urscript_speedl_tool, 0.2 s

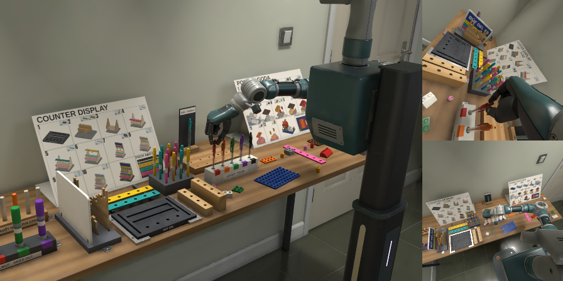R 36 629 1582, -15 99 8, -96 -13 -26, 0, tips 15 36 124, 16 57 126, 7 44 72, -10 41 64, -22 39 58. Base. Camera 785, 1 37 93, 100 -4 0

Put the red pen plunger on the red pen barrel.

speedl(in_tool([0.000, 0.000, 0.000, 0.00, 0.00, 0.00]), a=5)
rq_move(246)
set_thumb([0.004, -0.014, 0.000])
set_index([0.000, 0.016, 0.000])
set_middle([0.000, 0.000, 0.000])
set_ring([0.000, 0.000, 0.000])
set_little([0.000, 0.000, 0.000])
set_base([0.000, 0.000, 0.00])
